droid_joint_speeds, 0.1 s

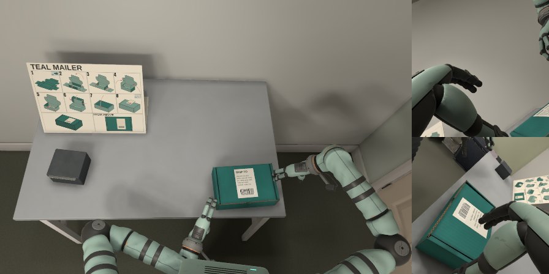R joints 50 91 -29 99 151 -87 -32, 478 -341 948, 0 2 -100, 21 98 2, 75, tips 13 -5 104, 18 83 106, 4 83 106. L joints 74 32 -91 137 100 113 -119, 403 -59 939, 72 -50 -48, -47 15 -87, 75, tips 13 4 105, 18 -83 105, 3 -83 105. Torso joints 168. Base. Camera 137 74 1974, 46 -13 -88, -14 -99 7

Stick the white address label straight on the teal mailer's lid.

[0.02, 0.04, 0.01, -0.10, 0.10, -0.12, -0.03, 0.06, 0.000, 0.000, 0.000, 0.000, 0.000, 0.000, 0.000, 0.000, 0.000, 0.00, 0.00, 0.00, 0.00, 0.00, 0.00, 0.00, 0.08, 0.000, 0.000, 0.000, 0.000, 0.000, 0.000, 0.000, 0.000, 0.000, 0.000, 0.000, 0.000, 0.00]
